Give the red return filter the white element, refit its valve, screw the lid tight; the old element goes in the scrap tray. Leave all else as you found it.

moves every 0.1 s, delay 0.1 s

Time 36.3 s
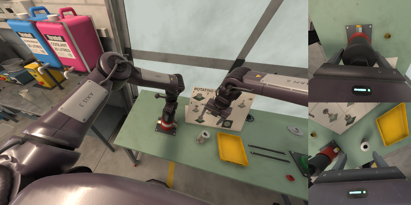C547 R579627334500600500577500437080e607530269 L523645356500600500548500588096e466541318

L498500499500557500500e503506500
L498500499500558500500e502504500
L498499499500558500500e504501499
L498499499501558500500e503499499
L499499499501558499500e504503499
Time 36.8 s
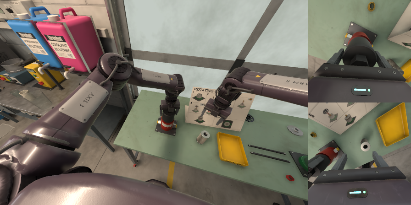C547 R579628334500600500577500437080e607530269 L522646356500600500600500497096e466541318

L499499498500558500500e502505500
L498499498500558500500e504503499
L498500499500558500500e504502499
L498499499500558500500e502504500
L499499499500558500500e502504500
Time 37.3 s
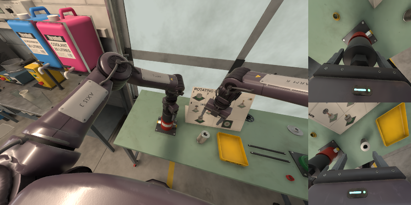C547 R579628334500600500577500437080e607530269 L523646356500600500542500409096e466541318

L498500499500556500460e504503499
L498499499500547500460e502504500
L498499499500536500460
L498499499500520500500
L499499499500506500460
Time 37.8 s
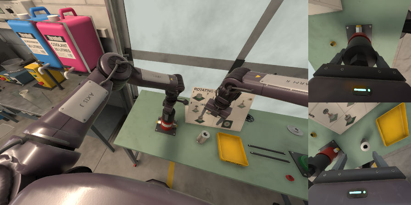C547 R579628334500600500577500437080e607530269 L522646356500600500458500409086e466541318

L499499499500500500490
L499499499500500500490
L499499499500500500490
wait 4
L499499499500483500500
L499499499500466500500
L499499499500455500500
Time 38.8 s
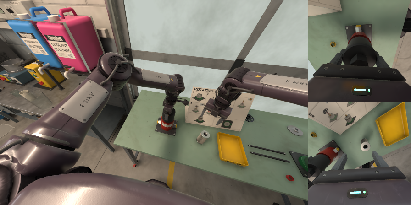C547 R579628334500600500577500437080e607530269 L523646356500600500466500406086e466541318

L499499499500448500500
L499498500500446500500
L499498500500446500500
L499498500500445500500
L499498500500445500500
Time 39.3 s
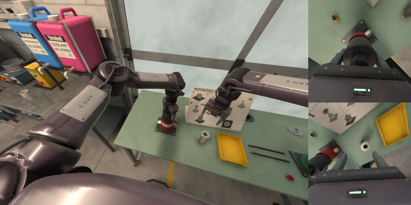C547 R579628334500600500577500437080e607530269 L523646355500600500556500417086e463549320

L499498500500446500500e503506499
L499498500500446500500e505500499
L498498500500445500500e504501500
L498498500500445500500e504502500
L498498500500445500500e505498499
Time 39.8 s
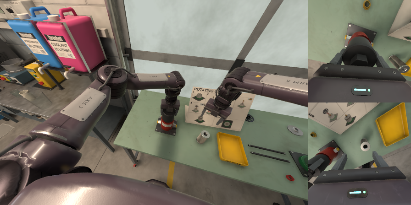C547 R579628334500600500577500437080e607530269 L523645356500600500600500505086e462551320

L498498500500446500500e506498500
L498497500500446500500e504502499
L498497500500446500500e504502499
L498497500500445500500e506499500
L498497500500445500500e505502499
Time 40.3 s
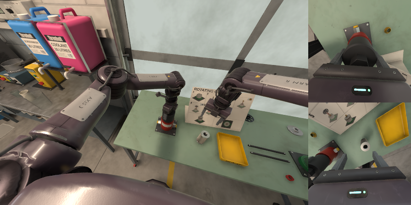C547 R579628334500600500577500437080e606530269 L523646355500600500547500588086e462552320

L498497500500445500500e504502498
L498497499500446500500e504500498
L498497499500446499500e502500500
L498497499500446499500e502500500
L498497499500446499500e503499500
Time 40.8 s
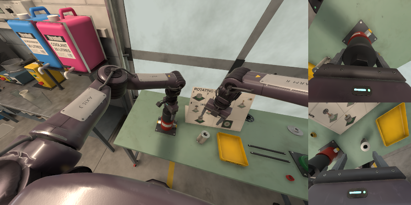C547 R579628334500600500577500437080e606530269 L523646355500600500448500585086e462552320

L498497499500448499500e502500499
L498497499500460499500
R498499499 L498498499500474500500
L498499499500487500500
hold
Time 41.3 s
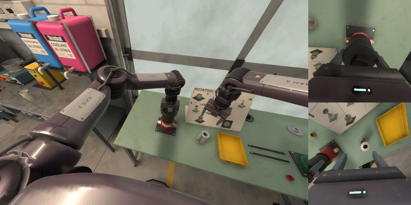C547 R579628334500600500577500437080e607530269 L522645356500600500402500520086e462552320

hold
R499499498500502500500 L499496499
R499499498500505500500 L498494499
R499499499500508500500 L498489499
R498499499500512500500 L498484498
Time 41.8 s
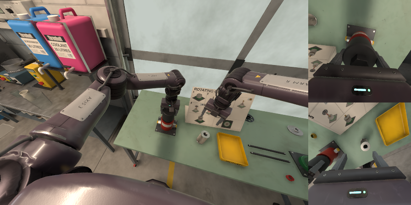C547 R579628333500600500575500434080e607530269 L523644356500600500401500517086e461552320

R498499499500515500500 L499475498e503481499
R499499499500517500500 L499467498e503474498
R499499498500518500500 L495462499e499473498
R497499499500518500500 L489463499e495470497
R492499502500518500500 L480470500e488471497
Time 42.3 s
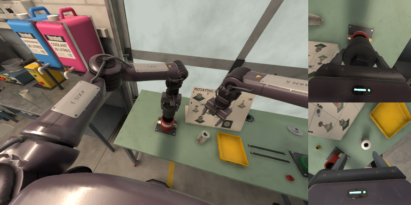C547 R579628333500600500553500415080e607532269 L522630356500600500402500517086e459541320

R485501504500518500500 L470479502e478481499
R475502508500518500500 L459488503e469493502
R467502511500518499500 L452495505e463496501
R462503514500518499500 L449499505e463497499
R459503515500518500500 L449499504e463499497
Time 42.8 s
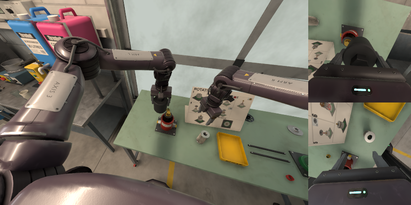C547 R569629337500600500521500402080e602535275 L505620358500600500401500517086e443531319

R459503515500518500500 L450498503e464500495
R459503514501518500500e464503523 L452499503e467499493
R459504514501518500500e462503521 L458499503
R460503515500519500500e461508519 L465498502
R460504515500519501500e460511517 L476498501
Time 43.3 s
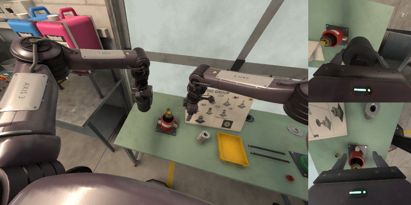C547 R547631346501600500486500401080e586538287 L479620360500600500401500517086e422530315

R461504514500518500500e455507515 L486498500
R466503513501516500500e456506512 L494498499
R471502510501513500500
R480502506501509501500
R488501503501506501500
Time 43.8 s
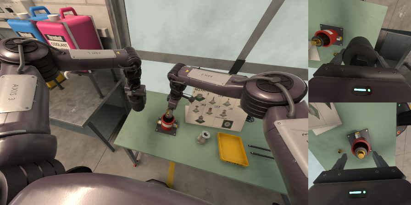C547 R527634354500600500455500411080e565541293 L471620360500600500401500517086e418530313

R496500500
R500499498
hold
hold
hold
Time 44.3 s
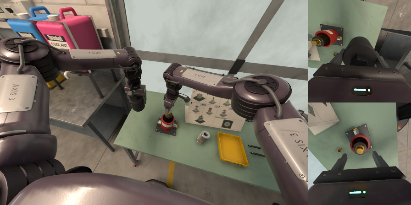C547 R523634356500600500451500413080e561543294 L471620360500600500401500517086e418530313

hold
L501499498
R503500497 L503499498
hold
hold
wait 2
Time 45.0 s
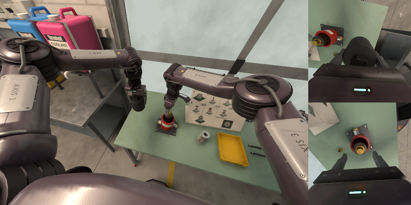C547 R523634355500600500451500413080e562543294 L472620360500600500401500517086e418530313

R501502497
R501506497
R501513497
R501519498500500500500
R501525498
R501528497
